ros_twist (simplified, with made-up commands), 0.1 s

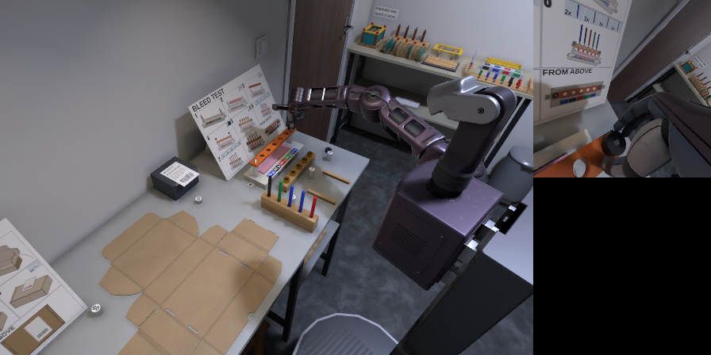R 689 -220 110, 0 0 -100, 68 -73 0, 33, tips 12 17 104, 20 61 106, 5 63 105, -8 34 52, -18 33 46. Base. Camera -57 574 843, 54 -49 -69, -65 -76 3

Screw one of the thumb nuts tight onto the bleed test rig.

twist: {linear: {x: 0.000, y: 0.000, z: 0.000}, angular: {x: 0.00, y: 0.00, z: 1.05}}
gripper: {position: 0.030}
thumb: {thumb_x: 0.000, thumb_y: 0.000, thumb_z: 0.000}
index: {index_x: 0.000, index_y: 0.000, index_z: 0.000}
middle: {middle_x: -0.003, middle_y: -0.014, middle_z: -0.003}
ring: {ring_x: 0.000, ring_y: 0.000, ring_z: 0.000}
little: {little_x: 0.006, little_y: 0.000, little_z: -0.020}
cmd_vel: {linear: {x: 0.000, y: 0.000}, angular: {z: 0.00}}
